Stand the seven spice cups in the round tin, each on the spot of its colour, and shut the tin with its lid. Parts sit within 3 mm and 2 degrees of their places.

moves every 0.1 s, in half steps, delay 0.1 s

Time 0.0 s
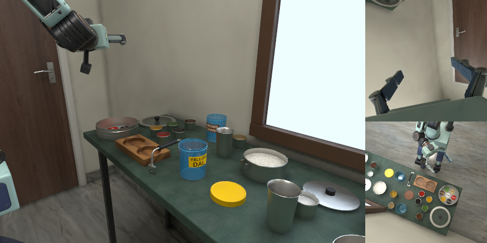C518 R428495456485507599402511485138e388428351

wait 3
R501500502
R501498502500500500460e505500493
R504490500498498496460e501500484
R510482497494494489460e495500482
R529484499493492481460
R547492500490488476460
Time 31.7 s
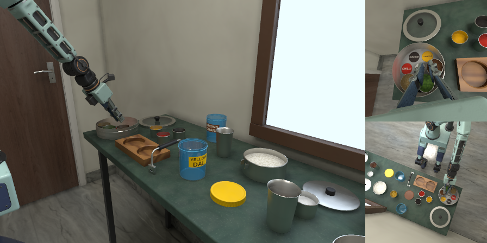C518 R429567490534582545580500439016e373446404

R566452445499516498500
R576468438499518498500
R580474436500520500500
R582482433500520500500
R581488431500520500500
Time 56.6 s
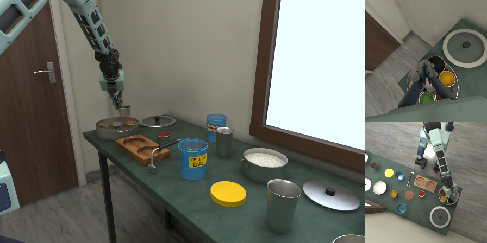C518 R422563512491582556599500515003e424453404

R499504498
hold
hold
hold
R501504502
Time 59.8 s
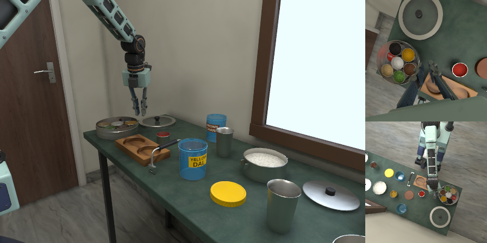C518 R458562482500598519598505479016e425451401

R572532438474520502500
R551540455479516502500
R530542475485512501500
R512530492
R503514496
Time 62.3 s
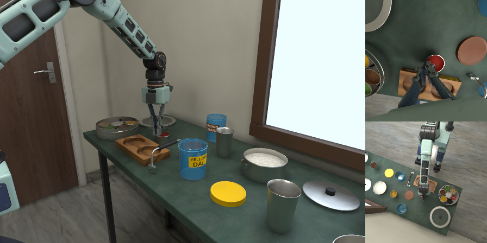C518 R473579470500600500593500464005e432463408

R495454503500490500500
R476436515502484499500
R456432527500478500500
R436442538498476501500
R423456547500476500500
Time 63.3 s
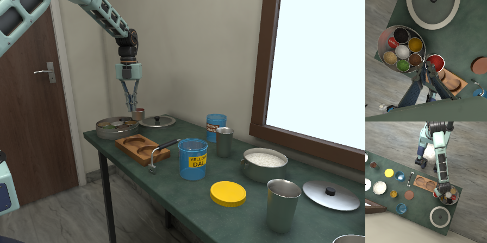C518 R440557490500600500600500504004e417456411

R412492552500474500500
R412496552500474500500
R412502552501476502500
R414512551503476501500
R423522547502478499500
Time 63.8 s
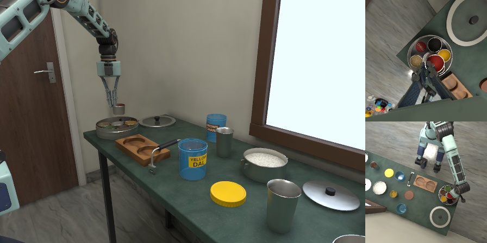C518 R415557504500600500596500528004e409462420

R442534532500482500500
R470538516500488500500
R492526506503494501500
R498512501
R500504500
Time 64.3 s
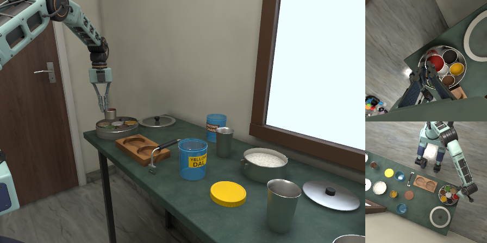C518 R407565508500600500593500537004e406468425

hold
hold
hold
R503500501500494496500
R506504503501490493500
R504522503499492494500
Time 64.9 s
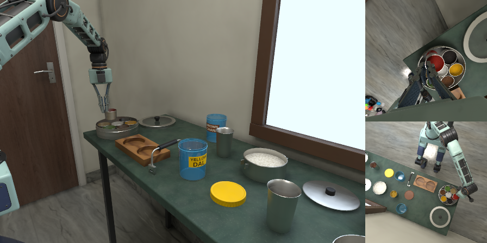C518 R408565509502600501591498541004e405468425

R500540500
R498548501
R500544500
R502534499
R502520499
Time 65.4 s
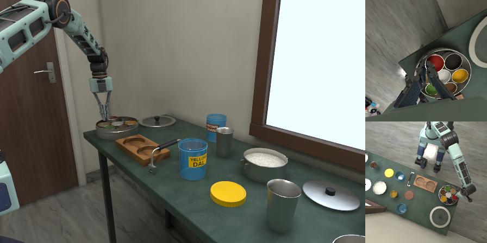C518 R408576509503600500591497542004e405473428

R500510500
R500506500500500500510
R500502500500500500504
R503500501
hold
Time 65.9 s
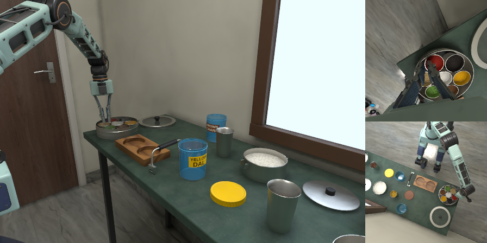C518 R408578509503600500591497542010e405473429

hold
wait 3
R500474500
R502450499500502500540
R509442504504504500500
R521450510510508502500
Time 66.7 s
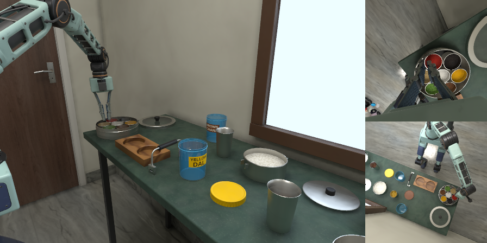C518 R408571509503600501591497541016e405469426

R541460517514516502500
R559470526519522502500
R570482531522524502500
R570490531523526501500
R570494531523526501500
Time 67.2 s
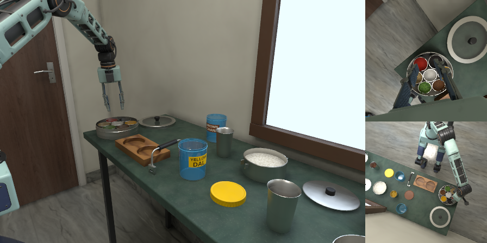C518 R425562516504598519598492521050e411465421

R572498530523526501500
R575502531525526501500
R573502532525526501500
R573504532523526501500
R573508532523526501500
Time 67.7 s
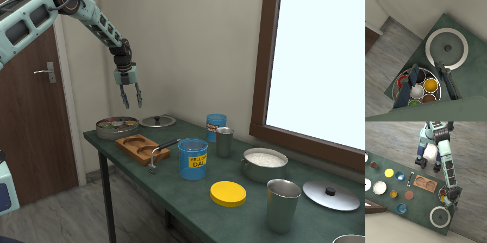C518 R442562524509593537600492497050e418466420

R572512530525526501500
R569516529525526501500
R563526526523526501500
R552534522522524502500
R532534515518518500500
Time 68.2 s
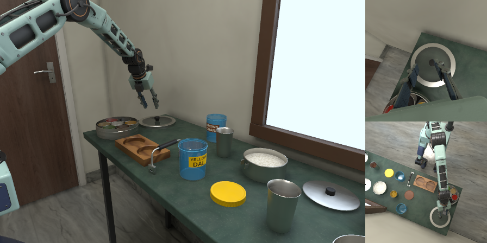C518 R461567533518583553596498471050e422472422

R514530506512512498500
R504520503506506499500
R500512500
hold
hold
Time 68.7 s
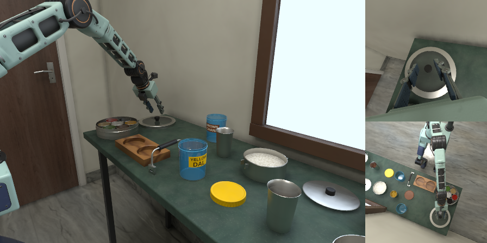C518 R465573534522579557593500463050e422474423

hold
R500500500
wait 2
R500514500
R500526500
R502532499
R500528500500500500492
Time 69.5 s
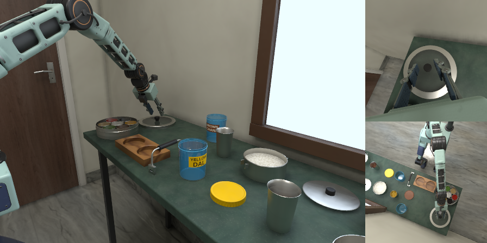C518 R465577534522579557593500464050e422476425

R500522500
R500512500
R500506500
hold
R500500500
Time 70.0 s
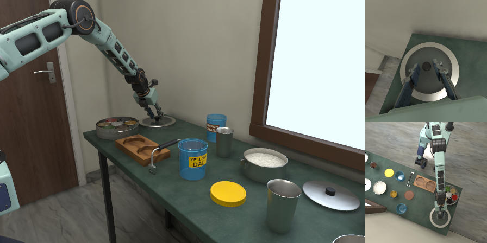C518 R465581534522579557593500464042e422478426

R500500500500500500460
R500500500500500500460
R500500500500500500460
hold
hold
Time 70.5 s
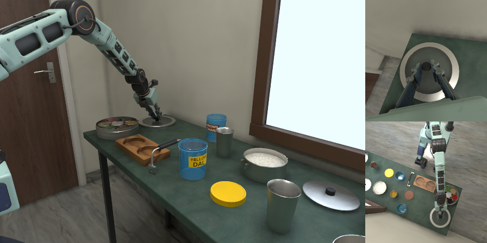C518 R465581534522579557593500464027e422478426

hold
hold
hold
R499476498500498500500
R495448496
R480424483500496500500
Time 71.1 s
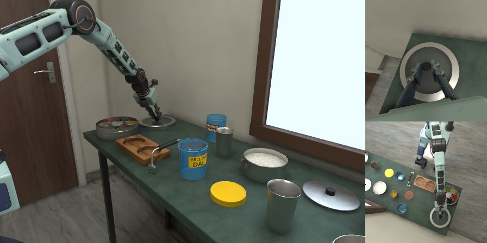C518 R465578534522579558593500464027e422475424

R460420467500492500500
R443430451500492500500
R430450439498492501500
R421468435498492501500
R419478431500492500500
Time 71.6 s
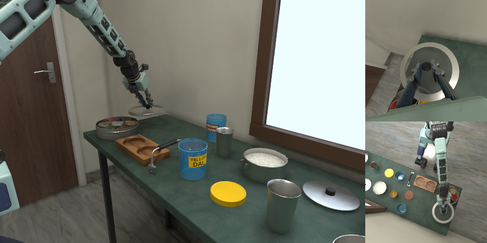C518 R450561522518579559596500471027e415454410

R417484431500492500500
R417492431498492501500
R418504432498492501500
R428518438498492501500
R450532456498494501500
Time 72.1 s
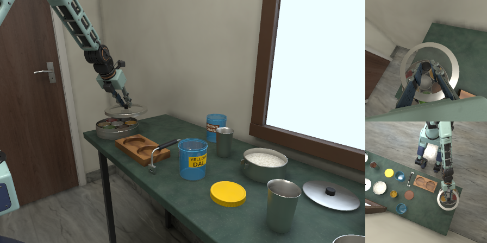C518 R426560501513578561598500479027e404442399

R475540477
R489532492498498501500
R497514499
hold
R500500500
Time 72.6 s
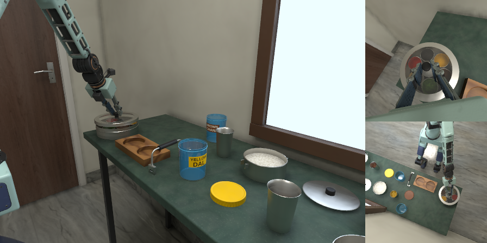C518 R423566498512579560598500480027e403444401

hold
hold
R500506500
R500514500
R500516500
R500514500
